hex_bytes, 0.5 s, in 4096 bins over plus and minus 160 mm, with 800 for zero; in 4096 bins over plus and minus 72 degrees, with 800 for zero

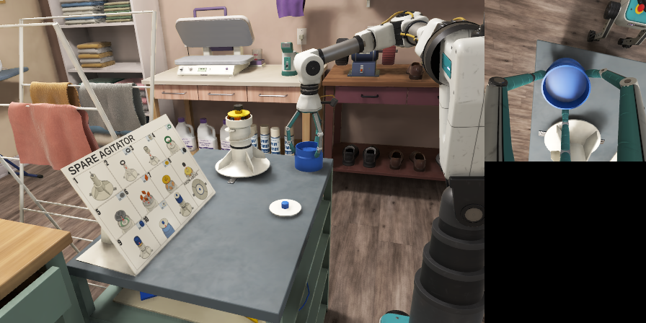R 202 521 1242, 0 100 0, -63 0 -78, 88, tips 0 -49 199, 44 26 200, -43 25 199. Base. Camera 586, -3 41 91, 100 7 0

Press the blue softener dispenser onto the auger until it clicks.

7E88117038008008009838008C87C46F776179890C76878D800800800
